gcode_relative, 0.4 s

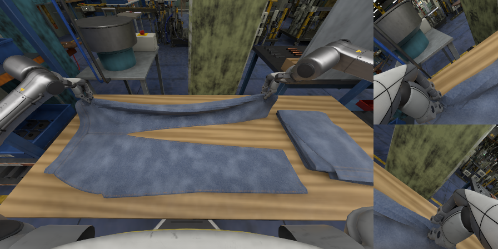R 652 -389 153, 4 0 -100, 100 0 4, 0, tips 17 40 134, 25 54 136, 7 53 135, -11 52 132. L 638 489 135, 3 0 -100, -100 0 -3, 0, tips 17 -43 133, 26 -56 136, 5 -53 135, -11 -51 132. Base. Head 0 49. Camera 134 0 526, 66 0 -75, 0 -100 0

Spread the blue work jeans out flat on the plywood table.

T1 G91 G1 X-31.0 Y-0.5 Z18.5 A0.3 B-2.1 C-0.1 S0.0
T2 G91 G1 X-25.5 Y0.9 Z17.2 A0.1 B-2.6 C0.0 S0.0
